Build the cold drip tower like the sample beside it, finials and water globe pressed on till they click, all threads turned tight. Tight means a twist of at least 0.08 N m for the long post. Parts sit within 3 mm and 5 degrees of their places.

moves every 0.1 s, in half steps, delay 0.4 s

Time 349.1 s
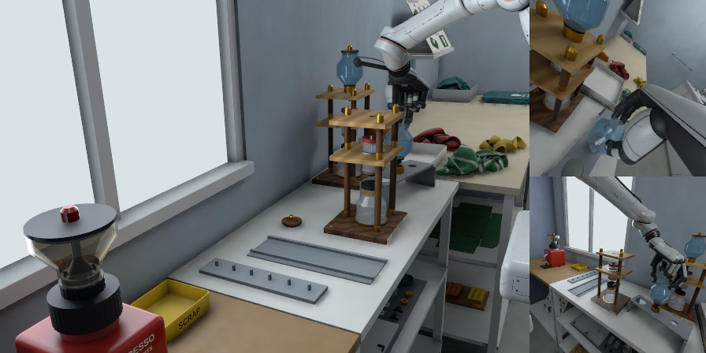C519 R602585637500600500556500583047t521532676i534600678m509600678r486560579l469559572e633489519

hold
hold
hold
hold
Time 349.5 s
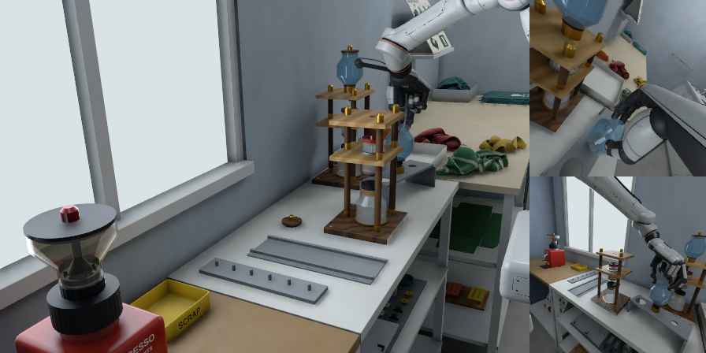C519 R603586637500600500556500583047t521532676i534600678m509600678r486561579l469559572e633489519

R500498497
R499504498
R500508497
R502512499
R502512499
R502514499
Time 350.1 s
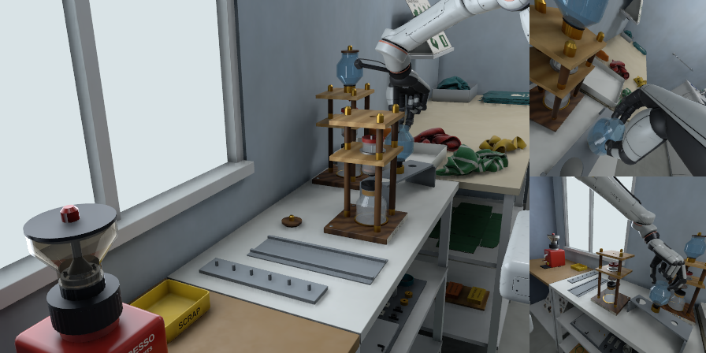C519 R603587637500600500556500583047t521532676i534600678m509600678r486561579l469559572e633489519

R500516497
R502518496
R502524496
R503530497
